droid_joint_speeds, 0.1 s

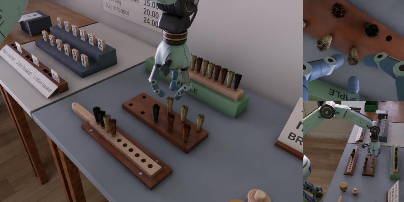R joints 17 41 72 3 60 -83, 568 -181 96, -1 0 -100, 43 90 0, 34, tips 0 -25 147, 22 12 146, -21 12 147. Torso joints 271. Base. Camera -11 -342 507, 75 28 -60, 36 -93 1

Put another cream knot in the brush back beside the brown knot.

[0.00, 0.05, 0.02, 0.00, -0.06, 0.00, 0.78, 0.000, 0.021, -0.012, -0.020, -0.014, -0.011, 0.026, -0.014, -0.011, 0.000, 0.000, 0.000, 0.00]
